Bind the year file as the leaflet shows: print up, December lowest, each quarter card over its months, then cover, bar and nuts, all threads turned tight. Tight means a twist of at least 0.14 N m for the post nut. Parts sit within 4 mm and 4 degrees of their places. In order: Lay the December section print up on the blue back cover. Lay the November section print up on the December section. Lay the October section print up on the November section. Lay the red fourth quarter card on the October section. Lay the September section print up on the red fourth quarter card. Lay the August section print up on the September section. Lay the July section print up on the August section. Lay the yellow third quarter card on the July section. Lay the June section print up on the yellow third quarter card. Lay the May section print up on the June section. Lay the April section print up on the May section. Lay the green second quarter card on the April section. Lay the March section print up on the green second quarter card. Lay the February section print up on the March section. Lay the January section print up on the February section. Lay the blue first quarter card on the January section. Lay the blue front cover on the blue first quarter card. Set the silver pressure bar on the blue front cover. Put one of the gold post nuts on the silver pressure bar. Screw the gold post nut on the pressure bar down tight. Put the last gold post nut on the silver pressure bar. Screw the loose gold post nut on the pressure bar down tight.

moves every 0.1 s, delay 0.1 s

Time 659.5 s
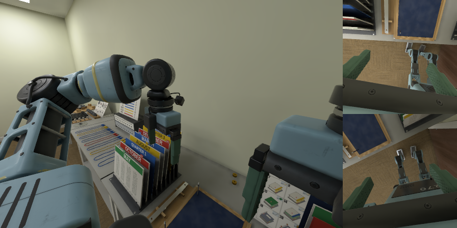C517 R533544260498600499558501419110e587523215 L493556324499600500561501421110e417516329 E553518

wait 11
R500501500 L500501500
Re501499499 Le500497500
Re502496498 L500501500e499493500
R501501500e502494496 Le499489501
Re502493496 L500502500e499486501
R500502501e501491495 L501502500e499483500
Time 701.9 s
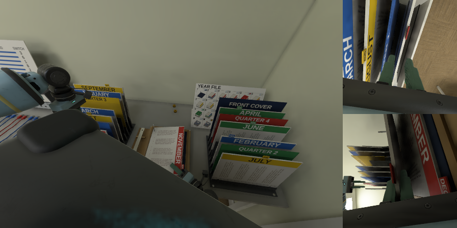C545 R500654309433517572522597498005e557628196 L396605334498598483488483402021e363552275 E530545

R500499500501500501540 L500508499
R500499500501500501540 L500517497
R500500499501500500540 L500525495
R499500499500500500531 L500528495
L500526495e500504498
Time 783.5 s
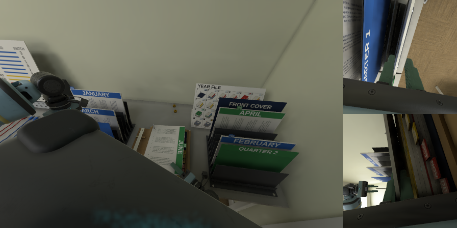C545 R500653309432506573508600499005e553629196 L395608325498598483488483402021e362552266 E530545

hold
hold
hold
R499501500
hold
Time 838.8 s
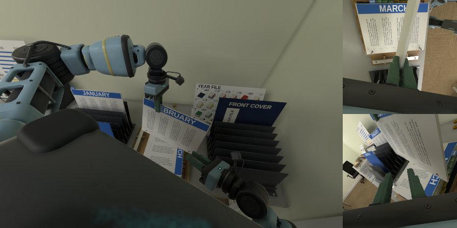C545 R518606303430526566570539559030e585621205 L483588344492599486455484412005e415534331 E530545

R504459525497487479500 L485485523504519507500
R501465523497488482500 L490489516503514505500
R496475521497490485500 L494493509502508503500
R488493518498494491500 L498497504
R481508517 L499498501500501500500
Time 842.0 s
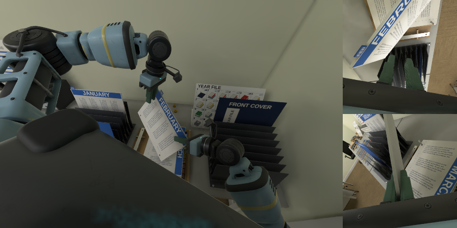C545 R504612319423537552563555555005e576618224 L475585348475597500459489409021e415529330 E530545

R498513492489509521500 L493527490505488502500
R498513492489509521500 L494527491505488502500
R498513492489509521500 L495529492504490502500e499507501
R498513492490509521500 L497529493503492501500
R499514492490509521500 L500530494503493500500
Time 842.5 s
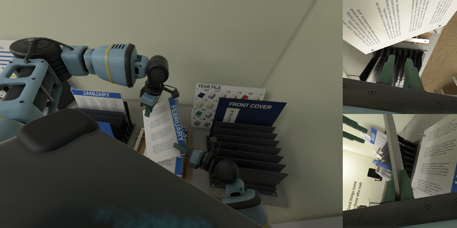C545 R503619315422518560543585530005e566625209 L472600343471596503479496402021e414534330 E530545

R499514492489508521500 L501531494502495500500
R499515493489508521500e476507476 L502531495501496501500
R498518493490509520500 L503531496501496501500
R497524493491508518500 L503529496501497500500
R496529493494506514500e484501485 L503521497501498499500
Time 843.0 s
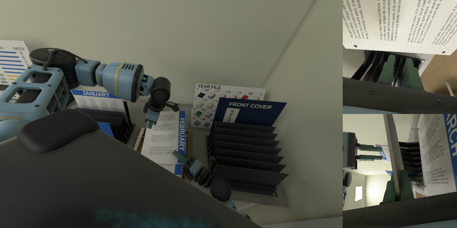C545 R503630311429503570510599506005e554629196 L473617340469595503487499401021e418541332 E530545

R496530494496504510500e491500491 L502514498
R496524496497502506500e498500497
R497514498499501503500e502500500
L500500500
hold
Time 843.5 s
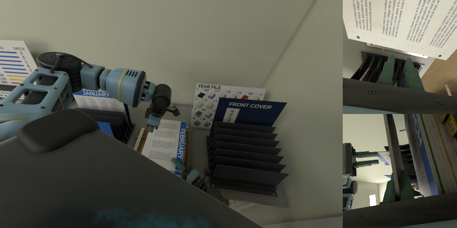C545 R501641309432500573500600500005e552629194 L473620340470595503488500401021e419543332 E530545

hold
hold
hold
R500498500
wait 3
R499500500
R499502500501499501500
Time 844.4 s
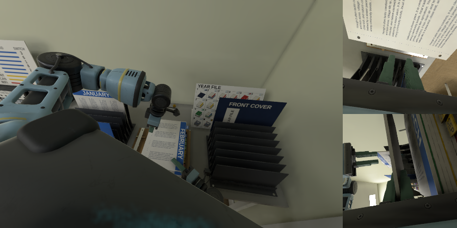C545 R501640309432500573500600500005e552629194 L473620340470595503488500401021e418543332 E530545

R499504499
R499505499
R499506500
R500506500e502500502 L499499501
R501507500501500499500 L496496505
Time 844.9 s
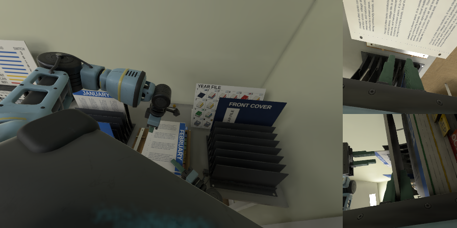C545 R500643309431499573499600500005e552629195 L473620340470595503488500401021e418543332 E530545

R501508500500500498500 L492491510499499499500
R499505500500500496500 L486483518497499496500
R499504500501500495500 L479476526496499495500
R500502500501500496500 L475472531496499494500
R500502500500500498500 L474472532496500494500
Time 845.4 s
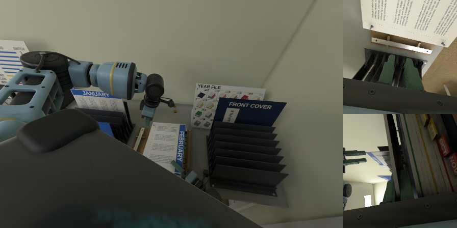C545 R501647309432505573506600500005e554629195 L466612349476597498489496401021e407540328 E530545

R500500500501500499500 L474471532496500494500
L473470532495499494500
L473470532495499494500
L474470533496500494500
L473470533496500495500e500490499
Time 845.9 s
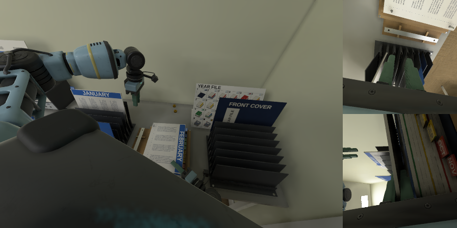C545 R500647309432506573508600499005e554629195 L451596367488599490489488401021e399538323 E530545

L472472531496499495500
L467476528497499495500
L460482523497500497500
L453490517498500499500
L450497512
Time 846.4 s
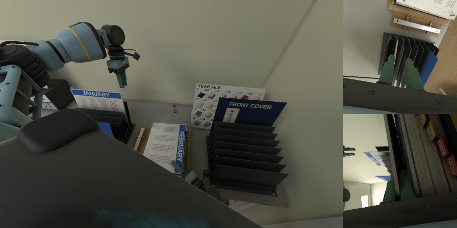C545 R500647309432506573508600499005e554629195 L432583381498598482488482402021e399535322 E530545

L448500509
L449502507501500500500
L454507505
L462511503
L478513501e495501497
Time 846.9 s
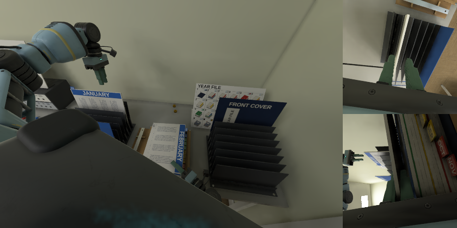C545 R501647309432506573508600499005e554629195 L406585384499598483488483402021e393538319 E530545

L492512499
L498507499
hold
L500501500
hold
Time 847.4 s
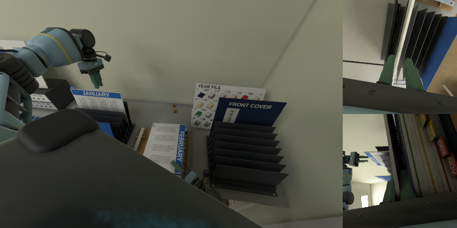C545 R500647309432506573508600499005e554629195 L402589384498599483488483402021e392538318 E530545

hold
hold
R500499500501500500510 L500508499
R500499500501500500509 L500516497
L500525495
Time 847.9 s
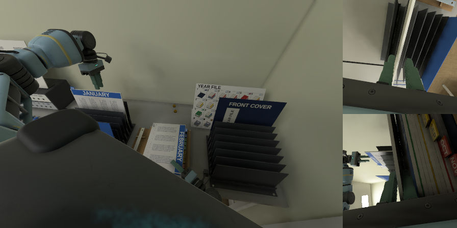C545 R500646309432505573508600500013e554629195 L402593384498599483488483402021e391539318 E530545

L500530495
L499527496
L499520497500500500479
L500510499
L500503500
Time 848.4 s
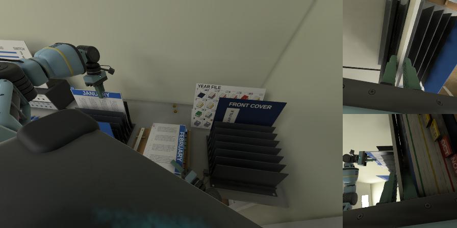C545 R500646309432505573507600500013e554629195 L401604381498598483488483402004e389543316 E530545

hold
R500503499 L500499500
R502503493 L501493502
R504503485 L504486502
R506503476 L517482501
R507503471499499500504 L532484498
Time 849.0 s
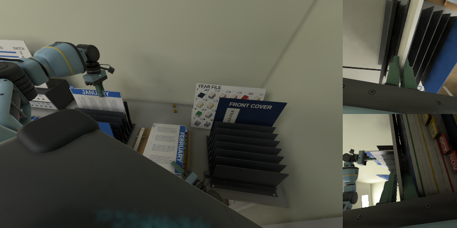C545 R501646306432505573508600501013e555629189 L403601382498598482489482402005e390542316 E530545

R507500469 L547489495e509493507
R507495472500500500516 L557493493e513493510
R507482479502500500500 L561495492e517494512
R508471488505500498500 L561497492e520496513
R509468500510500492500 L562499491e524496515
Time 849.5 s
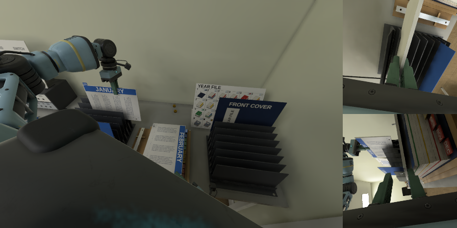C545 R505641293432504573508600502030e561627178 L431597380498599483489483402005e398539322 E530545

R509475508513500486500 L561500491499500499500e527496516
R510477513515501483500 L561499492e530496516
R511478513515501483500 L560500492e533496516
R511477513515500483500 L561499491e537497515
R511477513515500483500 L558499489500502501500e537497513
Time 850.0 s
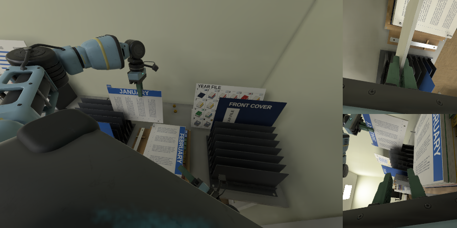C545 R510627298433504575534590526030e568627183 L464597375498598483489482402005e415537331 E530545

R510477513515500482500 L549496479501507503500e530494509
R510478512513500482500 L538496467503514506500e521493505
R510473513513498482500 L526490459504519507500e514489502
R509473512511496481500 L518490454504522509500e512488501
R508472513508494479500 L514491453504523510500e514488501
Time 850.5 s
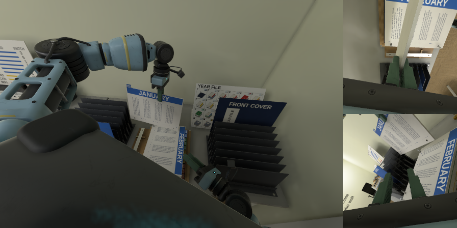C545 R516614305434507574560564548030e575626193 L486594360486598489468485406005e426532334 E530545

R506468513506492478500 L514490454504522510500e518487501
R505467512502489478500 L513490459503520509500e521488501
R504468511499488478500 L512492465503518507500e521490501
R504466511497487478500 L509494475502513505500
R503469510496487478500 L505497485501508504500
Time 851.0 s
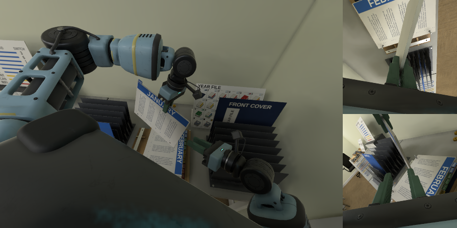C545 R519597311428531562570533564030e588615219 L494589338469595505437484424005e436527334 E530545

R500474510497489481500 L502497493
R496483511497491485500 L500499498
R488498512498494491500
R480510514
R477517515
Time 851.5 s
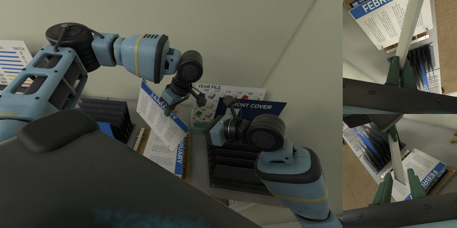C545 R516589317431554548565517574030e590602238 L495588335467594507435482426005e437526334 E530545

R478517515
R482514513
R486511509500501500470
R493506505
R498502501500500500500
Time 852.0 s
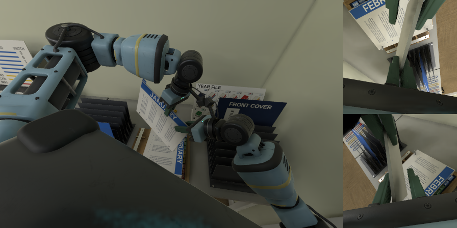C545 R506596324431554549566517573018e583604241 L495588335467594507435483426005e437526334 E530545

hold
hold
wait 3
L500499500500500500500
hold
hold
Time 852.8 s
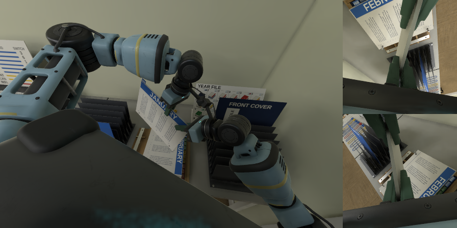C545 R505596324431554549565517574005e583604242 L495588336467594507436483425005e437526334 E530545

hold
L500499500
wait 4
L500500499500500500516
hold
hold
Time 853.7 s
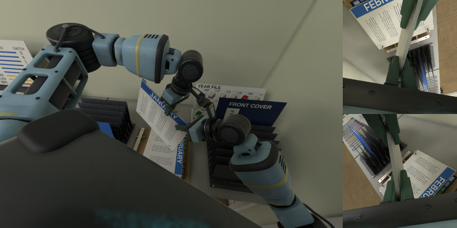C545 R506597324432554548566517573005e583603242 L495588336467594507436483425020e438526334 E530545

hold
R500501499 L501496499500501500500
R499506499 L503488497500502500500
R499510498 L506479496
R500512497 L509473497e509478494
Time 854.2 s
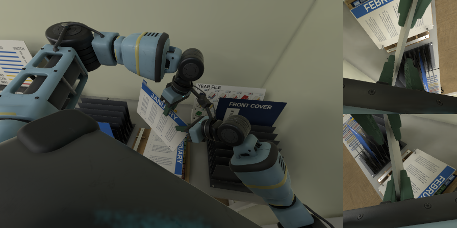C545 R505598324431554548566517573005e583605240 L496585335467594507435483426021e439524333 E530545

R500512497500501503500 L504478499500497500500e505476493
R499512496498502506500 L494491502502493500500
R498512495495504510500 L483505506503490499500
R497511494493506515500 L478513508503488499500
R496512493491508519500 L476517508503487499500
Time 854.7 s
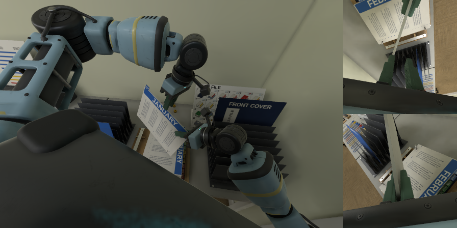C545 R505605322428549549567528569005e580611233 L493579336468594507443486419021e434520332 E530545

R497514491489509520500 L476519507503487499500
R498514492489509521500 L477518507504488498500
R498514492489509521500 L476518507504488499500
R498514492489509521500 L477519507503488499500e480508497
R498514492489509521500 L479520507503488499500e479507496
